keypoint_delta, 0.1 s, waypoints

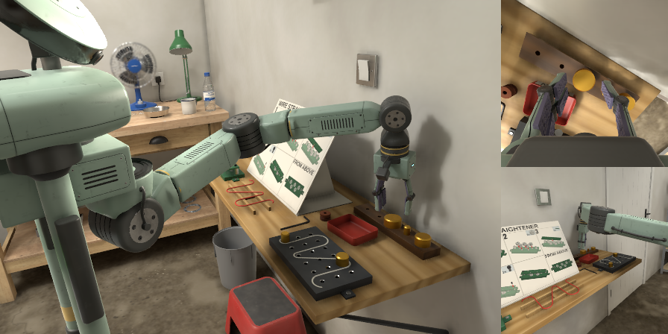R 338 455 891, 9 99 11, 77 0 -64, 57. Base. Camera 536, -2 35 94, 100 6 0

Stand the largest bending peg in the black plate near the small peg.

R500529502500500500500500500 B500500500
